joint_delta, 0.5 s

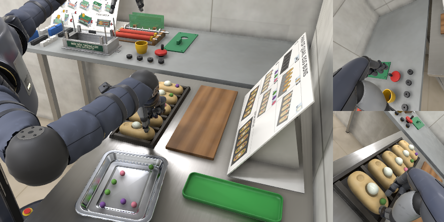R joints 111 69 -111 118 112 -51 -26, 451 -210 50, 0 0 -100, 38 92 0, 10, tips 15 29 124, 15 65 126, 7 43 72, -10 41 63, -22 39 58. L joints 105 60 -65 110 82 -99 46, 501 280 254, 0 0 -100, -100 0 0, 96, tips 15 12 123, 21 -106 124, 4 -106 125, -13 -107 122, -28 -104 102. Torso joints 635. Camera 291 -941 605, 24 79 -56, 96 -30 -1

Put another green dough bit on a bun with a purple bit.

R525534529505537441472501t500500500i500500500m500500501r500499503l501500502 L501499500501500499501500
